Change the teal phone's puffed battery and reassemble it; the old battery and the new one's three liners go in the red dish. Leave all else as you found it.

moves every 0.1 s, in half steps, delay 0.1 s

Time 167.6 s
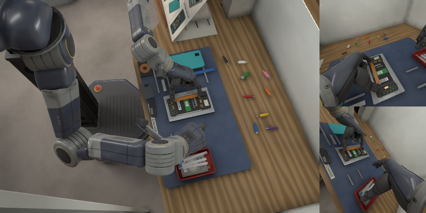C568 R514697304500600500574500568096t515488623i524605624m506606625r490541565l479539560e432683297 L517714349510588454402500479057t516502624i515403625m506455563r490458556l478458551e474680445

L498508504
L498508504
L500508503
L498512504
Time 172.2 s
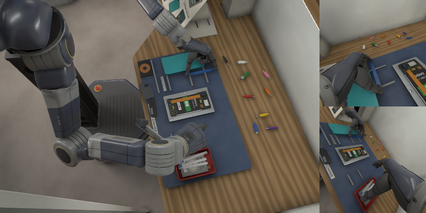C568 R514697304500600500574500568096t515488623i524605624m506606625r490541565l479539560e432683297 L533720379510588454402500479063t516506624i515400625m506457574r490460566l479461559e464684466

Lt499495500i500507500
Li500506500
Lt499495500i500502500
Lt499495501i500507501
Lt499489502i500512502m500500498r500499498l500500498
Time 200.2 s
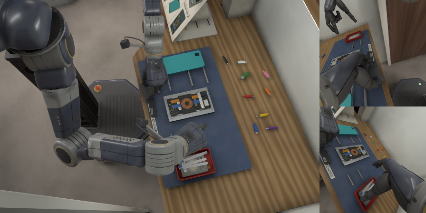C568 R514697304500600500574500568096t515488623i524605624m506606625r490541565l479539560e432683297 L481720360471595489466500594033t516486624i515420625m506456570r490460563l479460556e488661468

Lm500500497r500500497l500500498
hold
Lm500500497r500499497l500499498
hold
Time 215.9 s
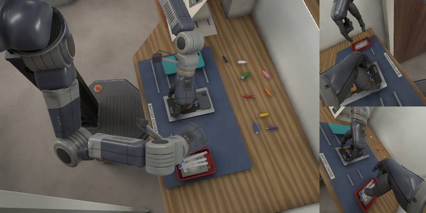C568 R514697304500600500573500568043t515507625i515585626m506544574r490541565l479539560e433683297 L505714341470595494480500598042t514492624i515414625m506456574r490460566l478461558e495654444

R500504545502474509500 L496464504e511476503
R501506552502470509500 L488460519502494496500
R501504558502468509500 L472468544505486490500
R499504562504466510500l500499500 L455476564506480489500
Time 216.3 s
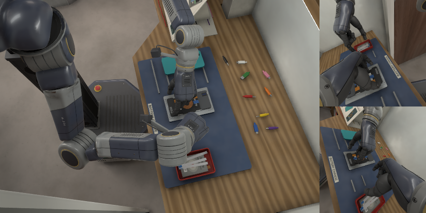C568 R515698313494600501559503580044t515506625i515587625m506544575r490541565l479540560e438681295 L504707343471596494478500598039t515490624i515416625m506456574r490460566l478461559e497650447

R499506562504466510500 L445480576508474488500
R501506561504468510500 L443484580506472486500
R502506560504468510500e546484494 L442486579506472486500
R501506558504466510500e550482496 L443486577509472486500
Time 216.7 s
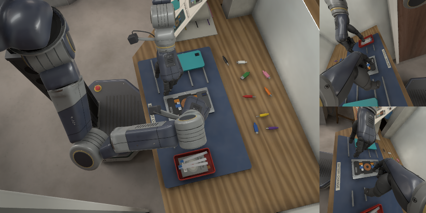C568 R515699326485599501536504593044t515506625i515587625m506544575r490541565l479539560e447679294 L494703358482598494460499592039t515490624i515416625m506456574r490460566l478461559e497643464

R499506559505466509500e551484503 L443484577509474486500
R501506564505466509500 L446486575509474486500
R500506567502466509500 L451488568508476488500
R501508574502468509500 L461490556508480491500
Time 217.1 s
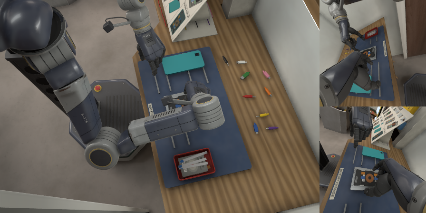C568 R515701340478597499510503599044t515506625i515587625m506544575r490541565l479539560e458675295 L482700375494600497442499582039t515490624i515416625m506456574r490460566l478461559e493645475

R502512584504468510500 L471492542506486492500
R502514592504472510500 L481496527504490496500
R499516598502478506500
R498518600503484503500e546494545
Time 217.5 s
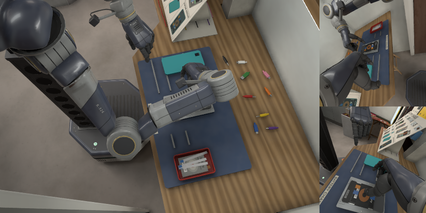C568 R516704358471595495486501599044t515506625i515587625m506544575r490541565l479539560e471673302 L477697385500600499433501574039t515490624i515416625m506456574r490460566l478461559e490648477

R498520600e540494545
R499520595
R498520588
R498524566
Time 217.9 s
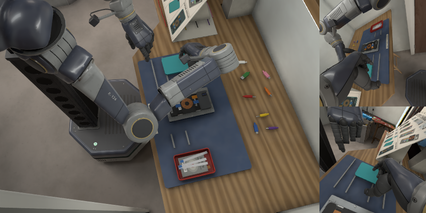C568 R516708379469595493478500598044t515506625i515587625m506544575r490541565l479539560e480672313 L476698385500600500433500574039t515490624i515416625m506456574r490460566l478461559e491648477

R499532535
R499528511 L497500500
hold
hold
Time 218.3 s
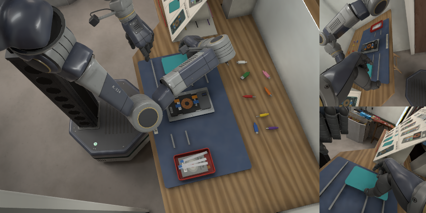C568 R516714389469595494479500598044t515506625i515587625m506544575r490541565l479539560e482673319 L476698385500600500433500574039t515490624i515416625m506456574r490460566l478461559e491648477

hold
R497500500
hold
hold
L499502499
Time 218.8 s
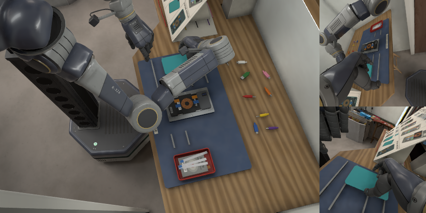C568 R516714389470595494479500598044t515506625i515587625m506544575r490541565l479539560e482673318 L476698385500600500433500574039t515490624i515416625m506456574r490460566l478461559e490648477

hold
L497500500
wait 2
R500508500500498500500
R500516500
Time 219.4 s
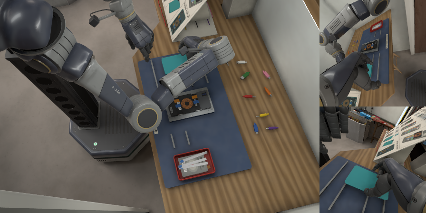C568 R516714389470595494479500598044t515506625i515587625m506544575r490541565l479539560e482673318 L476698385500600500433500574039t515490624i515416625m506456574r490460566l478461559e490648477

R500516500
R500512500
hold
Ri500499500
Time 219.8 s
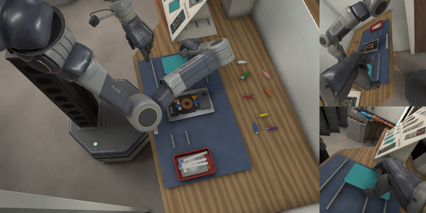C568 R517718389470595494478499598044t516506625i515587625m506544575r490541565l479539560e482674319 L476698385500600500433500574039t515490624i515416625m506456574r490460566l478461559e490648477

Rt499505500i500494500m500500499l500501499
Rt499509500i500490500m500500497r500500497l501500497
Ri500492500l501500497
R497502500t500510500i501491500m500500497r500500497l501500497
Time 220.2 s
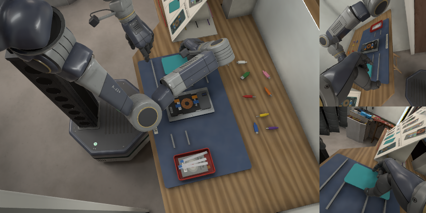C568 R517718389470595494478500598039t516509625i515582625m506544573r490541564l479539558e482674319 L476698385500600500433500574039t515490624i515416625m506456574r490460566l478461559e490648477

Rt500510499i501491499m500500497r500500497
Rt500511499i501490499m500500497l500501498
Rt500512499i501488499m500500497r499501498
Rt500513499m500500497r499501498l500501498
Rt500515499i501486499m500500497
Rt500516498i501485498r500501498l500501498
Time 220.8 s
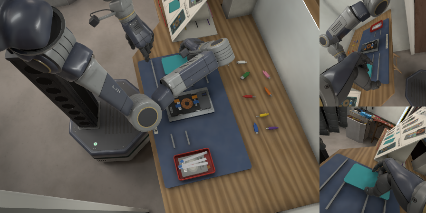C568 R517718389470595494478499598037t516510625i516581625m506544568r490541560l479540554e482674319 L476698385500600500433500574039t515490624i515416625m506456574r490460566l478461559e490648477

Rt500517498i501484498m500501498
Rt500518498i501483498r500501498
Rt500519497i501481497m500501498l500500499
Rt500520497
R497500500
R497498500
R497494500
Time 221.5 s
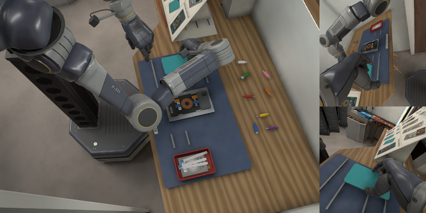C568 R517718389470595494478499598038t516510624i515581626m506545564r490542557l478541552e482674319 L476698385500600500433500574039t515490624i515416625m506456574r490460566l478461559e490648477

R497486500m500500499r500501499l500501499
R497472500
R498462494
R500464470e505486479
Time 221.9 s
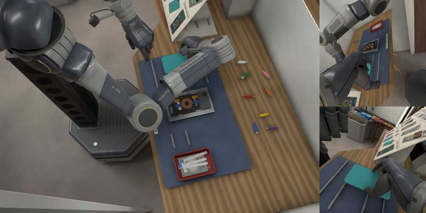C568 R516713389470595494478499598038t516510624i515581626m506545563r490543556l478542551e482673319 L476698385500600500433500574039t515490624i515416625m506456574r490460566l478461559e490648477

R505472445 Le503492500
R506484420
R507494405
R506500398
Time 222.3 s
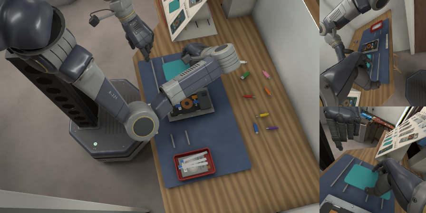C568 R518708375470595494478499598038t516510624i515581626m506545563r490543556l478542551e480671312 L476698385500600500433500574039t515490624i515416625m506456574r490460566l478461559e491647477

R506500398
R507498403e484486461
R507498411e489482464
R504506432
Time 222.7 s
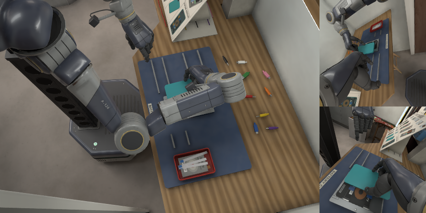C568 R520708353470595494479499598038t516510624i515581626m506545563r490543556l478542551e475671303 L476698385500600500433500574039t515490624i515416625m506456574r490460566l478461559e491647477

R501512459
R500508482
hold
hold
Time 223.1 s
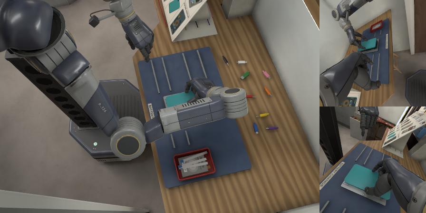C568 R520710344470595494478499598038t516510624i515581626m506545563r490543556l478542551e473670300 L476698385500600500433500574039t515490624i515416625m506456574r490460566l478461559e491647477

hold
R498506504
R498514504
R498516504
